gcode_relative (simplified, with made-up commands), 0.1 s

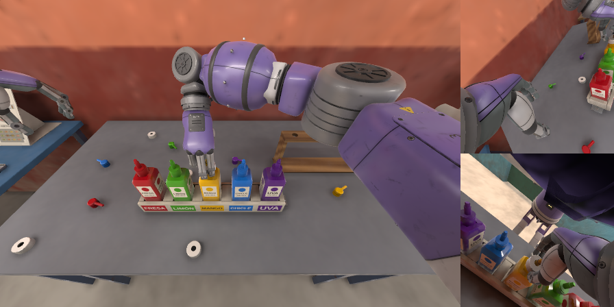R 435 58 189, -1 1 -100, -100 -9 1, 37, tips 15 21 124, 24 72 125, 7 72 125, -10 40 66. L 491 437 286, 0 0 -100, -86 50 0, 65, tips 15 -7 125, 21 -86 126, 4 -87 126, -12 -86 121. Base. Head 0 45. Camera 175 1 491, 71 0 -71, 0 -100 0

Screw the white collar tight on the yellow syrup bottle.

T1 G91 G1 X0.0 Y0.0 Z0.0 A0.1 B0.0 C-5.5 S33.8
T1 M100 (thumb) 0.1 1.2 -0.5
T2 G91 G1 X0.0 Y0.0 Z0.0 A0.0 B0.0 C0.0 S64.9
